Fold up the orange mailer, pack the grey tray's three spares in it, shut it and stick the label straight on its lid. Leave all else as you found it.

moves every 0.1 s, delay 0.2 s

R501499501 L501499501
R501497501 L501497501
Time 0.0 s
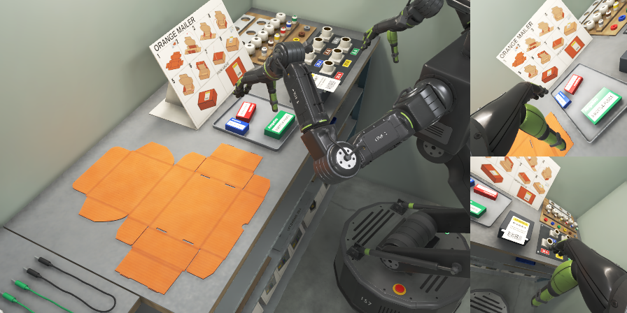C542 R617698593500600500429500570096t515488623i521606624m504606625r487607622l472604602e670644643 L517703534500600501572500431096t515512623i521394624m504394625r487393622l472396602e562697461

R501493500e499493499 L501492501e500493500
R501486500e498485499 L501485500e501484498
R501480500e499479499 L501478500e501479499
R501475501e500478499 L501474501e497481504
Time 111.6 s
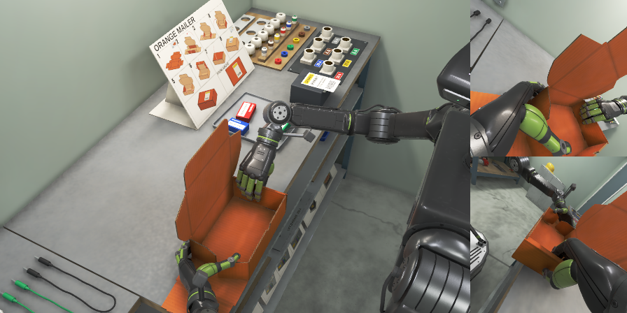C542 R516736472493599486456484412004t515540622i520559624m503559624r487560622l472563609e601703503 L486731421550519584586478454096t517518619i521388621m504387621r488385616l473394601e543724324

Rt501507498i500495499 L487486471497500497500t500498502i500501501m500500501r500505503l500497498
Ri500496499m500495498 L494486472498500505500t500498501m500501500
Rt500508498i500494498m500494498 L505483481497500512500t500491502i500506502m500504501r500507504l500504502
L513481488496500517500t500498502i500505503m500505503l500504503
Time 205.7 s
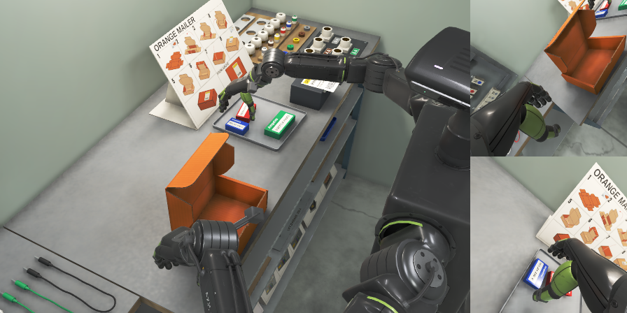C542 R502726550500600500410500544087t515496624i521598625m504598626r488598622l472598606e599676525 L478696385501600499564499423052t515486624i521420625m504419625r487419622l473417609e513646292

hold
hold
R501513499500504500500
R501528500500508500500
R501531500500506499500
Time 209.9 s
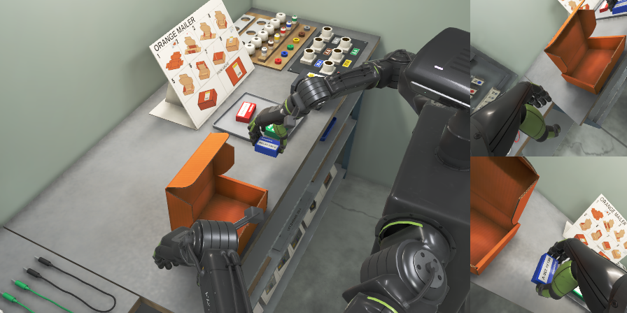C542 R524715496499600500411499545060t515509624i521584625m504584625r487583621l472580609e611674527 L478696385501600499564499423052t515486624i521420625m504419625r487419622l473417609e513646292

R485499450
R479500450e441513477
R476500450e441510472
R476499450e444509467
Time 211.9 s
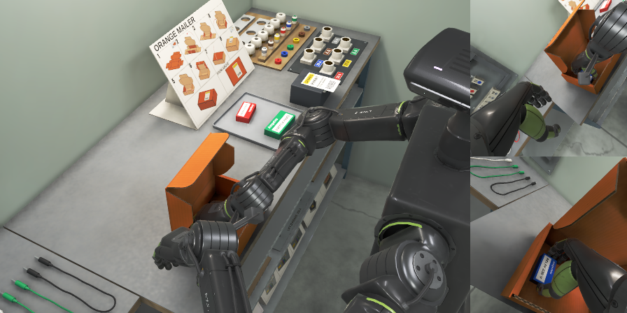C542 R486738434500600500410500543060t514509624i521584626m504584625r488581621l472580609e553690486 L478696384501600499564499423052t515486624i521420625m504419625r487419622l473417609e513646292

Rt500496500i500505500m500505500r500506500
Rt501491500i500509500m500509500r500512500l500514498
R502499501t501493500i500506500m500506500
Rt501496500
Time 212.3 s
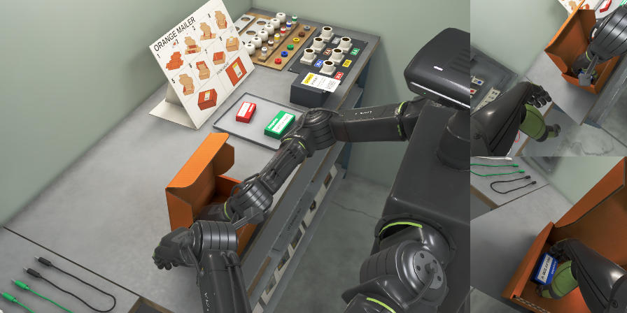C542 R486739434500600500410500543069t514505624i521588626m504589625r488585621l472584609e553691486 L478696384501600499564499423052t515486624i521420625m504419625r487419622l473417609e513646292

hold
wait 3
R502498501
hold
hold
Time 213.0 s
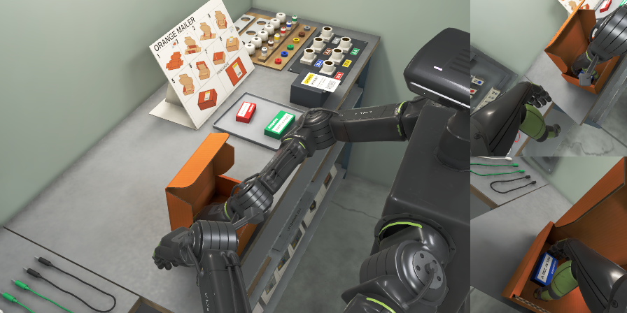C542 R486739434500600500410500543079t515499624i521593626m504594625r487594621l472595607e553691486 L478696384501600499564499423052t515486624i521420625m504419625r487419622l473417609e513646292

hold
R503477500e496488504
R507456499500499501500t500501500r500499500l500499500e493480507
R520452497t500505500i500498500m501498500e496482509
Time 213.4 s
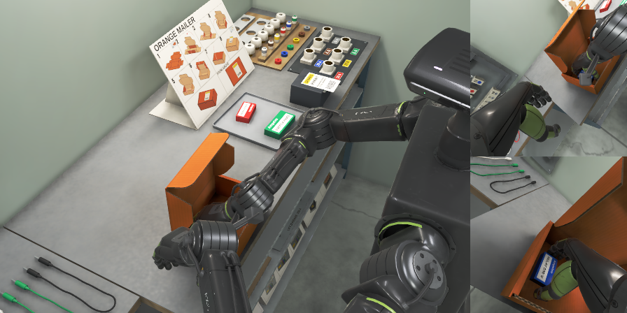C542 R486738434501600500410500543079t515499624i521593626m504594625r487594621l472595607e554691486 L478696384501600499564499423052t515486624i521420625m504419625r487419622l473417609e513646292

R533461496t500501500i500501500m501500500l500499500e500488509
R536469504t500504500i500498500m500498500
R534478515t500499500i500499500m500499500l501498501
R531488531t500499500i500499500
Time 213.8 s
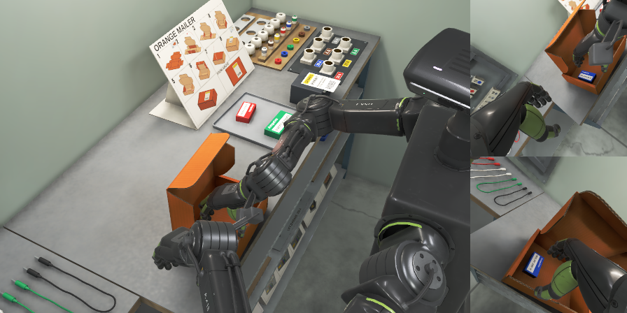C542 R496720433499600500410499543076t515502624i521593626m504593625r487593621l472594607e552684490 L478696384501600499564499423052t515486624i521420625m504419625r487419622l473417609e513646292

R528495543
R526498548499501499500l499501500e539495539 L501499501
R526498548e543492538
R526498548e547491535
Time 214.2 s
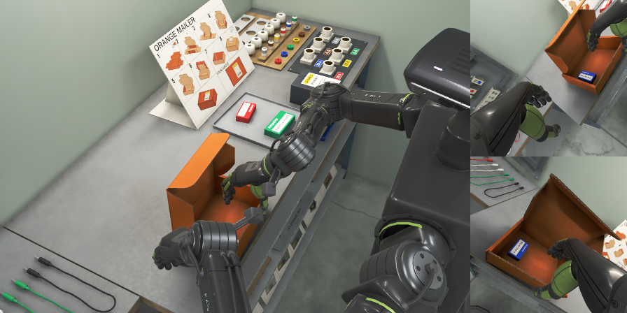C542 R508715447499600500410499543075t515502625i521592626m504592625r487593621l473592608e562683502 L478696384501600499564499423052t515486624i521420625m504419625r487419622l473417609e513646292

R526498548
R525498548
R525498549501501500500
R523499550
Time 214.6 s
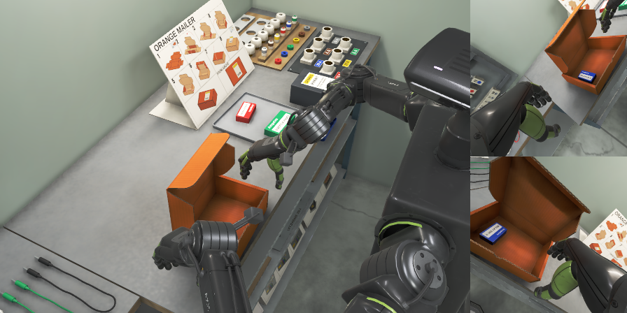C542 R519715468499600499410500543075t515502625i521592626m504592625r487593621l472594607e582679518 L478696384501600499564499423052t515486624i521420625m504419625r487419622l473417609e513646292

R520499550500501500500
R516500551e551481508
R512500552500502500500e544481504
R509501553e538484501
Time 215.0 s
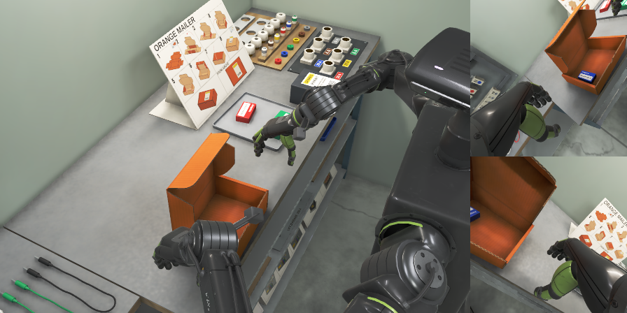C542 R528715493500600500410500544075t515502625i521592626m504592625r487593621l472594607e613671527 L478696385501600499564499423052t515486624i521420625m504419625r487419622l473417609e513646292

R508502553500502500500
R508502554
R508501554500502500500
R508501553
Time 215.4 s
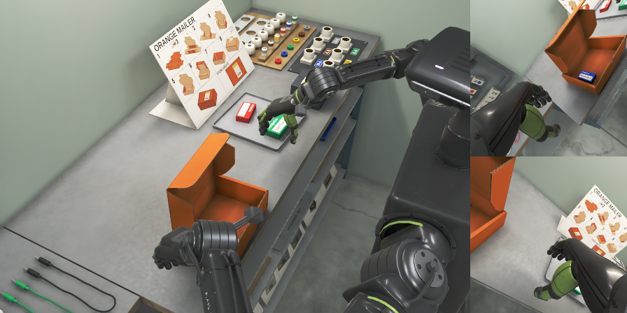C542 R531716516500600499412500547075t515502625i521592626m504592625r487593621l472594607e627665527 L478696385501600499564499423052t515486624i521420625m504419625r487419622l473417609e513646292

R508501552501502501500
R508502553
R507505551
R505517542500501500500
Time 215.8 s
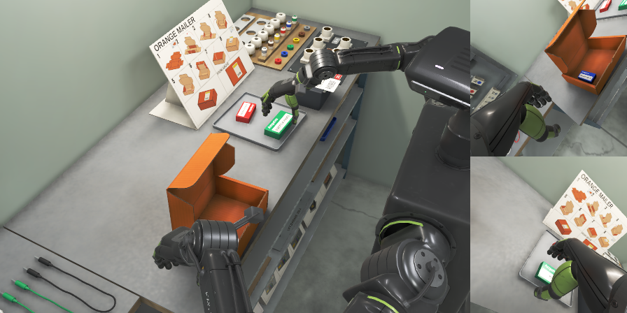C542 R534717539500600500413500549075t515502625i521592626m504592625r487593621l472594607e632663526 L478696385501600499564499423052t515486624i521420625m504419625r487419622l473417609e513646292

R502527531
R501520517501501500500
hold
hold
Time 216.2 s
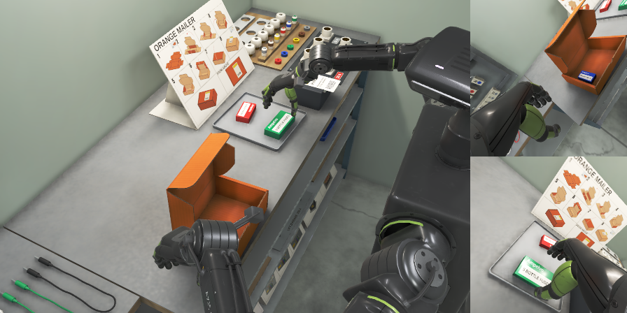C542 R536725553500600499413500549075t515502625i521592626m504592625r487593621l472594607e631665527 L478696385501600499564499423052t515486624i521420625m504419625r487419622l473417609e513646292

R501498498
hold
hold
R500499499
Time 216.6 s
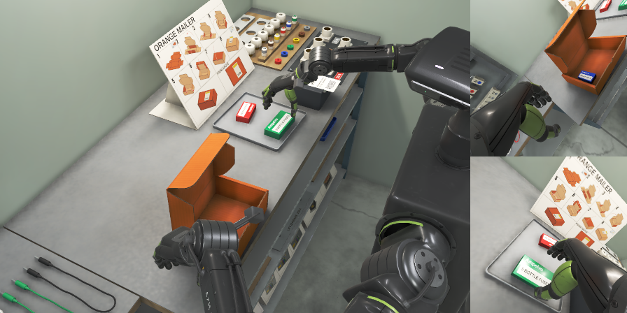C542 R536725554500600500413500550075t515502625i521592626m504592625r487593621l472594607e631665527 L478696385501600499564499423052t515486624i521420625m504419625r487419622l473417609e513646292

R500499498
R500499498
hold
hold
R503513499500501500500
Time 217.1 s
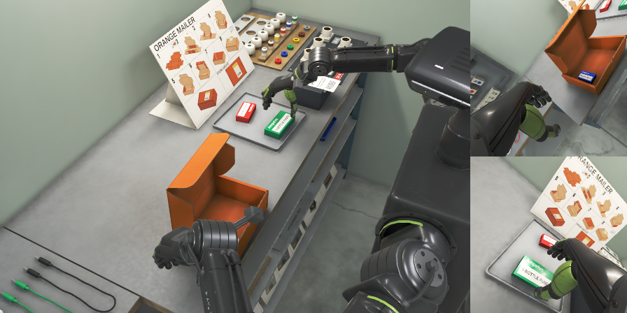C542 R535725553500600500413500550075t515502625i521592626m504592625r487593621l472594607e631665527 L478696385501600499564499423052t515486624i521420625m504419625r487419622l473417609e513646292

R504527499500502500500
R504529499
R502522499
R501511499
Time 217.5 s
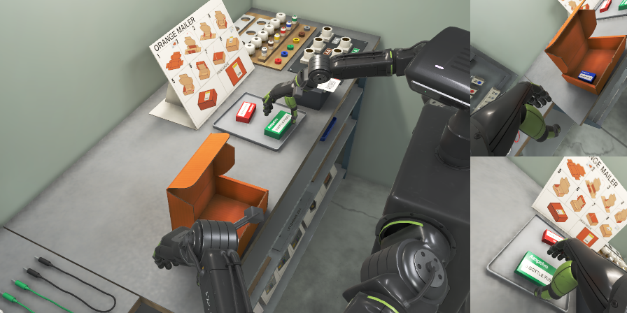C542 R536733553500600500414500551075t515502625i521592626m504592625r487593621l472594607e630667526 L478696385501600499564499423052t515486624i521420625m504419625r487419622l473417609e513646292

R501503499
hold
Rt500505500i500495500m500494500r500494500l500495502
Rt500511500i500489500m500488500r500488500l500489502
Rt500511500i500489500m500488500r500488500l500488501
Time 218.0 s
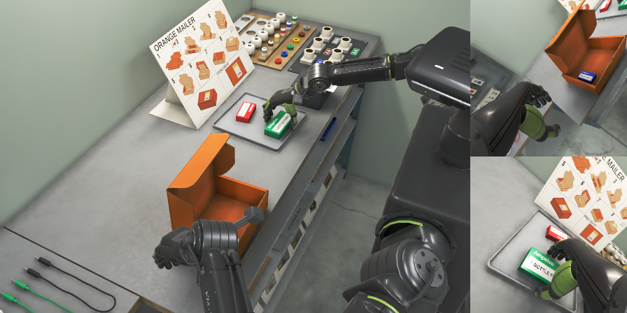C542 R536738553500600500414500551075t515502625i521592626m504592625r487593621l472594608e629669526 L478696385501600499564499423052t515486624i521420625m504419625r487419622l473417609e513646292

Rt500511500i500489500m500489500r500489500l500489500
R501499499t500503500i500495500m500495500r500495500l500497499
Rt500498500i500495500m500502500r500496500l500498500
Rt500503500i500499500m500500499r500496500l500497500
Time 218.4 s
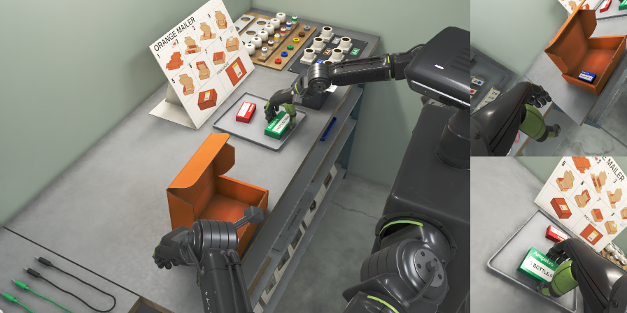C542 R536738553500600500414500551051t515513625i521579626m504579625r487579621l472579609e629669526 L478696385501600499564499423052t515486624i521420625m504419625r487419622l473417609e513646292

Rt500509499i500498499m500498499
Rt500514498i500497499m500496499r500499500
Rt500512499i500496499
R500500500t500512499i500493500m500496500l500498500
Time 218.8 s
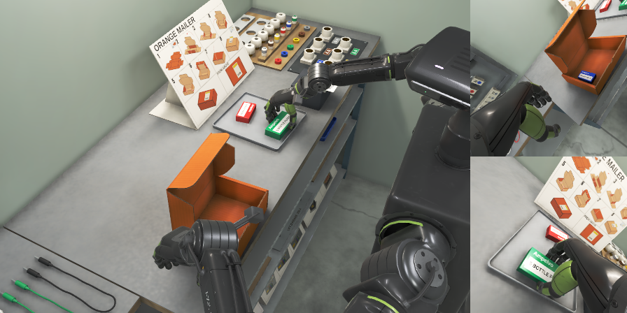C542 R537738553500600500414500551050t516513624i521578625m504578625r487577622l472576609e630669526 L478696385501600499564499423052t515486624i521420625m504419625r487419622l473417609e513646292

Rt499511499
hold
Rt499512499
hold
R501497499
R501486499e502492501
R501472498
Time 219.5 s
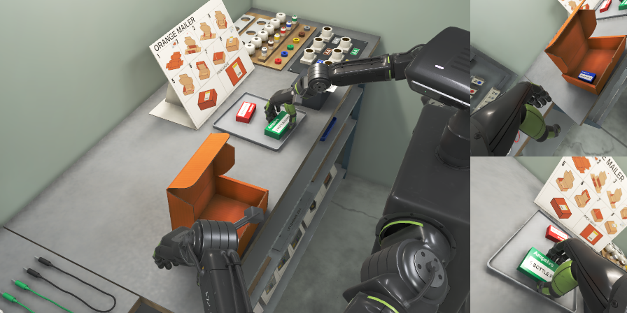C542 R536738553500600500414500551049t516513625i521578626m504578625r487578622l472574609e629669526 L478696385501600499564499423052t515486624i521420625m504419625r487419622l473417609e513646292

R501458494
R501452487
R498460476
R496475463500499499500
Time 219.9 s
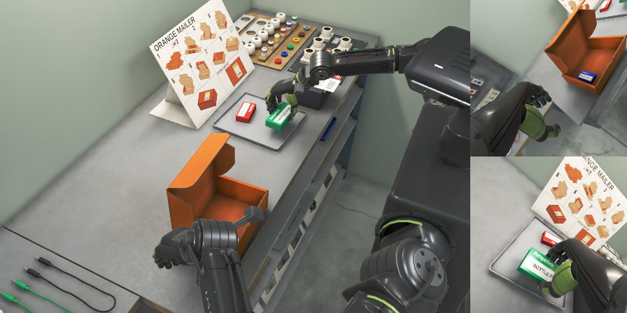C542 R537722551500600500414500551049t515513625i521578626m504578625r487578622l472574609e633663526 L478696385501600499564499423052t515486624i521420625m504419625r487419622l473417609e513646292

R494488453500498499500
R492494448500498500500
R492496446499498500500
R493496445499498500500
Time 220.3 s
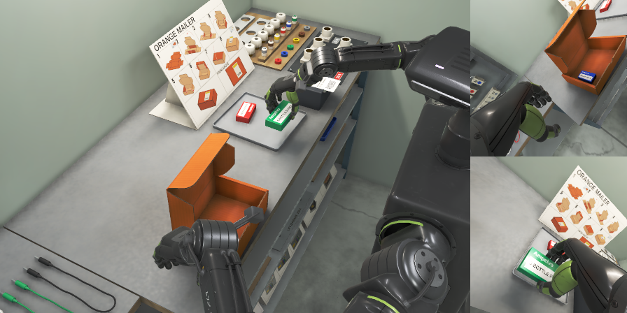C542 R535716535500600500413500550049t515513625i521578626m504578625r487578622l472574609e633663526 L478696385501600499564499423052t515486624i521420625m504419625r487419622l473417609e513646292

R493497445500498500500e480507503
R492497445500498500500e473508503
R492496446500498500500
R492497446499498500500
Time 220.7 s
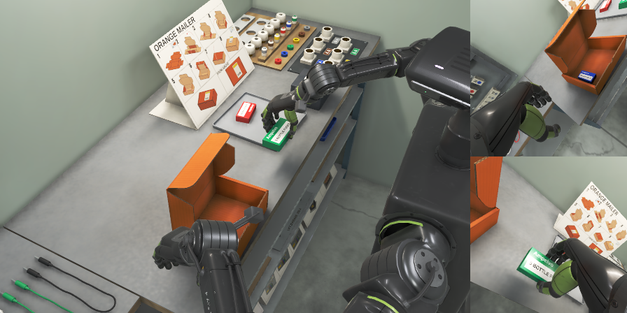C542 R531715509500600500412500548049t515513625i521578626m504578625r487578622l472574609e623666528 L478696385501600499564499423052t515486624i521420625m504419625r487419622l473417609e513646292

R490497447499498500500
R488498448500498499500
R483499449
R480499450500498500500e442515483
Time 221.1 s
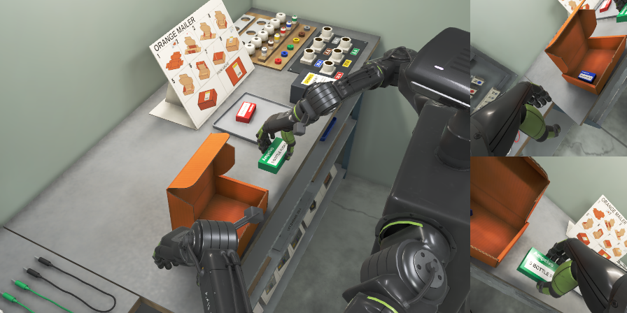C542 R527714488500600500411500545049t515513625i521578626m504578625r487578622l472574609e611671527 L478696385501600499564499423052t515486624i521420625m504419625r487419622l473417609e513646292

R478500451e443511479
R476500453e445509475
R472501460e451507474
R467501470500499500500
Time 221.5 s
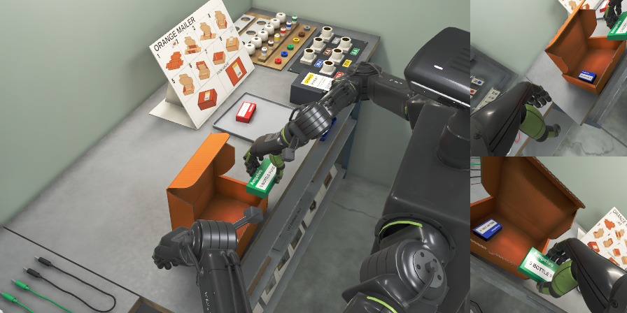C542 R516715464500600500410500544049t515513625i521578626m504578625r487578622l472574609e580679517 L478696384501600499564499423052t515486624i521420625m504419625r487419622l473417609e513646292

R462504486
R461509499
R472521504499500501500
R487532503
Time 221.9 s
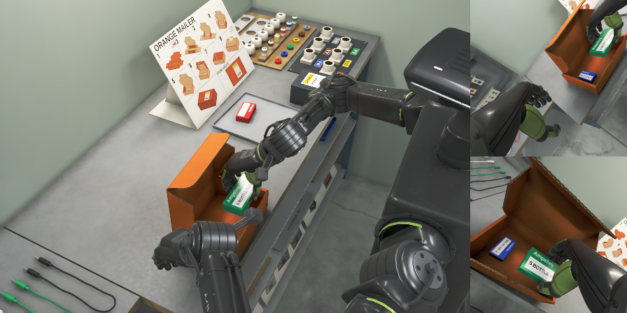C542 R500717456501600500410501543049t515513625i521578626m504578625r487578622l472574609e567681508 L478696384501600499564499423052t515486624i521420625m504419625r487419622l473417609e513646292

R497537502e506516497
R501536501e506514497
R502528501
R502519501t499509499i500495499
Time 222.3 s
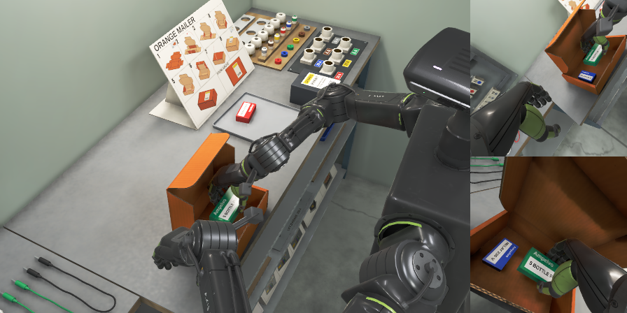C542 R496731457501600500410501543049t515514625i521578626m504578625r487578622l472574609e567685506 L478696384501600499564499423052t515486624i521420625m504419625r487419622l473417609e513646292

R501509501t500503500i500498500m500499500r500499500
Rt500499500i500501500m500501500r500501500l500501500
R501499500t500497500i500504500m500504500r500504500l500504500
Rt500496500i500506500m500506500r500506500l500506500
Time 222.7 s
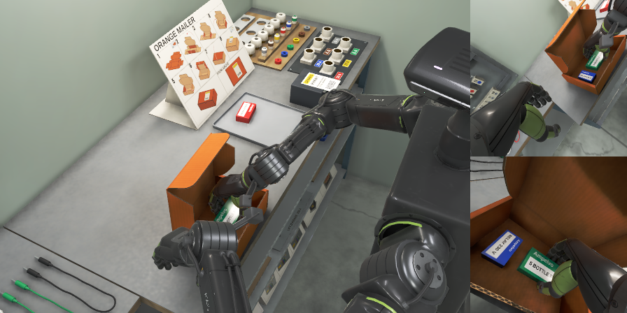C542 R496738457500600500410500543051t515512625i521578626m504578625r487578622l472574609e569689505 L478696384501600499564499423052t515486624i521420625m504419625r487419622l473417609e513646292

Rt500491500i500510500m500509500r500510500l500515499
Rt500494500
Rt500497500i500504500
Rl500502500
